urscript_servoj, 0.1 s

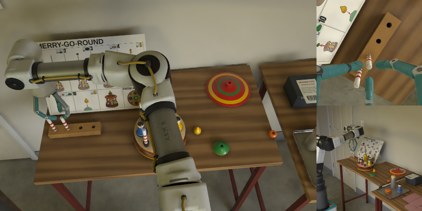R joints 108 4 -96 84 101 -86 -96, 600 133 129, 0 -1 -100, -100 7 0, 25, tips 0 -19 200, 16 9 199, -17 9 199. Torso joints 262. Base. Camera -40 -152 979, 58 -7 -81, -18 -98 -4
servoj([1.8808, 0.0650, -1.6754, 1.4671, 1.7712, -1.5079, -1.6840])
rq_move(218)
set_thumb([0.000, -0.019, 0.200])
set_index([0.016, 0.009, 0.199])
set_middle([-0.017, 0.009, 0.199])
set_torso([0.262])
set_base([0.000, 0.000, 0.0000])

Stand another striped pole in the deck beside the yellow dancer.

servoj([1.8779, 0.0662, -1.6794, 1.4700, 1.7676, -1.5018, -1.6825])
set_thumb([0.000, -0.019, 0.199])
set_middle([-0.016, 0.009, 0.199])
set_base([0.000, 0.000, -0.0002])
